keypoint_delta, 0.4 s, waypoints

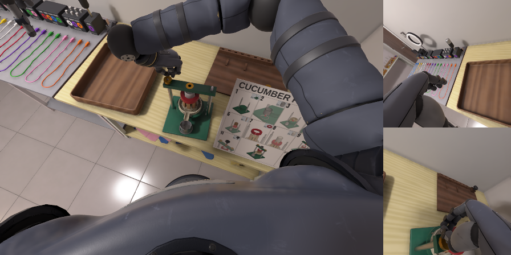R -82 442 400, 1 100 0, 72 -1 69, 0, tips 21 49 119, 23 60 126, 6 59 123, -10 41 60, -21 39 54. L -368 221 374, 0 100 0, 46 0 -89, 96, tips 15 12 123, 21 -106 124, 4 -106 125, -13 -107 122, -28 -104 102. Base. Head -12 66. Camera 651, 0 91 40, 100 0 0

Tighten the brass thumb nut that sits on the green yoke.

R499501497459499459538499537t491454505i501514500m500517502r500500505l501499505 L501500499499500500499500500 B500500499
